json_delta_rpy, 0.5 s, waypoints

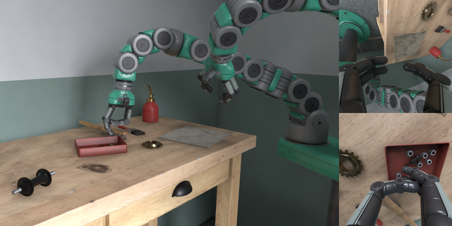R 841 -301 62, 12 0 -99, 99 -1 12, 0, tips 0 27 106, 12 21 146, -12 21 146. L 577 -95 209, -26 -52 -81, 50 -79 35, 29, tips 0 24 129, 12 -22 131, -12 -23 131. Camera 1131 804 357, -39 -90 -20, -92 40 2

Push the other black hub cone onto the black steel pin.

{"right": {"position": {"x": -1.0, "y": 2.6, "z": -26.0}, "rotation": {"roll": 0.0, "pitch": -0.3, "yaw": -0.1}, "thumb": {"thumb_x": 0.0, "thumb_y": 0.2, "thumb_z": -1.0}, "index": {"index_x": 0.0, "index_y": -0.1, "index_z": 0.3}, "middle": {"middle_x": 0.0, "middle_y": -0.1, "middle_z": 0.2}}, "left": {"position": {"x": 0.3, "y": 0.5, "z": 0.2}, "thumb": {"thumb_x": 0.0, "thumb_y": -0.1, "thumb_z": 0.0}, "index": {"index_x": 0.0, "index_y": -0.5, "index_z": -0.1}, "middle": {"middle_x": 0.0, "middle_y": -0.3, "middle_z": -0.1}}}
